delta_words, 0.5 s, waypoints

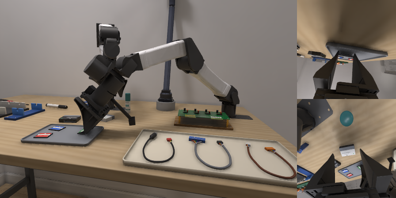R -151 131 793, -7 99 -9, 87 2 -50, 75. L -194 216 581, -68 73 4, -8 -2 -100, 43. Camera 235, 0 19 98, 100 -1 0

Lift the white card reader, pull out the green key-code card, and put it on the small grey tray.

R up 1 tipaway 0 close 1 L down 2 tipaway 0 open 15
